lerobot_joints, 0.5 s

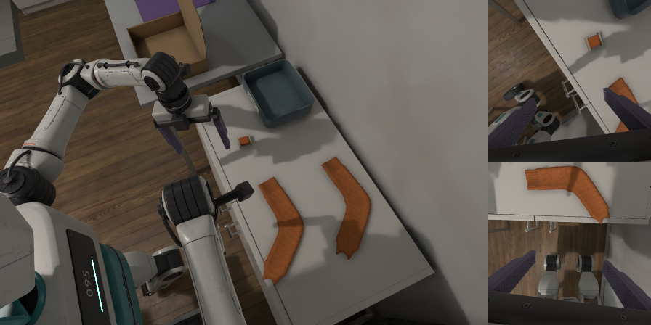R joints 111 11 -83 94 -69 100 -88, 378 9 198, 0 -1 -100, -12 -99 1, 128. L joints 82 61 -58 110 98 -102 115, 434 266 146, 10 -19 -98, 90 -40 17, 128. Torso joints 262. Base. Camera 415 -147 855, 13 41 -90, 92 -40 -5
{"right_j1.pos": 111.1, "right_j2.pos": 11.2, "right_j3.pos": -82.6, "right_j4.pos": 93.6, "right_j5.pos": -68.6, "right_j6.pos": 100.1, "right_j7.pos": -87.8, "right_grip.pos": 100, "left_j1.pos": 81.9, "left_j2.pos": 61.4, "left_j3.pos": -58.4, "left_j4.pos": 109.8, "left_j5.pos": 97.9, "left_j6.pos": -102.5, "left_j7.pos": 114.9, "left_grip.pos": 100, "t1.pos": 262.1, "forward.pos": 0.0, "left.pos": 0.0, "turn_left.pos": 0.0}

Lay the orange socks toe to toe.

{"right_j1.pos": 112.3, "right_j2.pos": 14.3, "right_j3.pos": -89.4, "right_j4.pos": 93.0, "right_j5.pos": -69.0, "right_j6.pos": 96.8, "right_j7.pos": -59.5, "right_grip.pos": 70, "left_j1.pos": 83.6, "left_j2.pos": 49.2, "left_j3.pos": -61.3, "left_j4.pos": 99.9, "left_j5.pos": 94.8, "left_j6.pos": -104.2, "left_j7.pos": 116.4, "left_grip.pos": 69, "t1.pos": 262.1, "forward.pos": 0.0, "left.pos": 0.0, "turn_left.pos": 0.0}
